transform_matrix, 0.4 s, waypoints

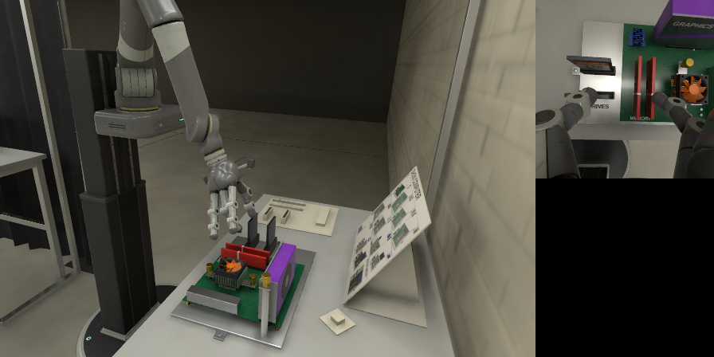R 535 -175 141, 48 -3 -88, 0 -100 4, 79, tips 0 -52 176, 30 124 157, 0 50 178, -30 124 157. Base. Camera 856 -948 566, -29 89 -34, 94 33 3
matrix: 0.879 0.000 0.476 0.535 0.017 -0.999 -0.032 -0.175 0.476 0.036 -0.879 0.141; gripper: 0.079; thumb: 0.000 -0.052 0.176; index: 0.030 0.124 0.157; middle: 0.000 0.050 0.178; ring: -0.030 0.124 0.157
base: 0.000 0.000 0.000

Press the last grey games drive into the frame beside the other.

matrix: 0.881 0.000 0.474 0.534 0.027 -0.998 -0.049 -0.176 0.473 0.055 -0.879 0.157; gripper: 0.118; thumb: 0.000 -0.077 0.175; index: 0.030 0.125 0.158; middle: 0.000 0.071 0.178
base: 0.000 0.000 -0.001
